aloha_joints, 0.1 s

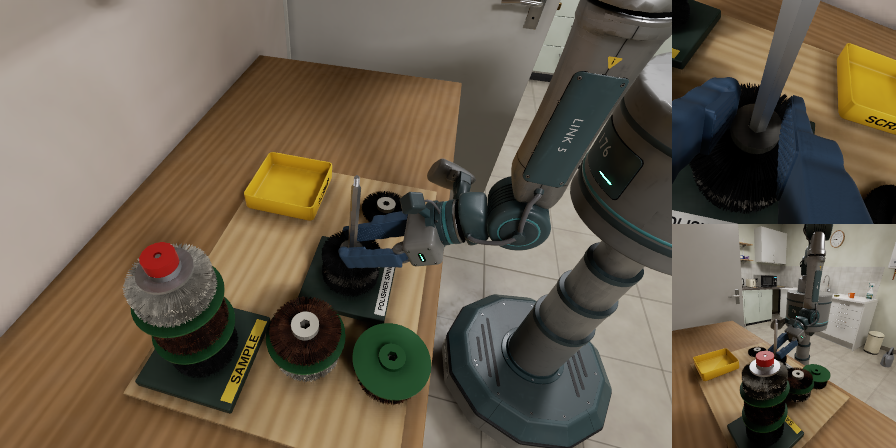R joints -33 64 113 -137 60 -4, 618 211 960, 87 -13 -47, -14 -99 2, 33. Torso joints 387. Camera 604 626 1443, 7 -67 -74, -99 -11 1
[-0.581, 1.125, 1.969, -2.391, 1.045, -0.063, 0.37, 0.387]

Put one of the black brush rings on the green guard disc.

[-0.582, 1.030, 2.023, -2.373, 1.015, -0.097, 0.30, 0.387]
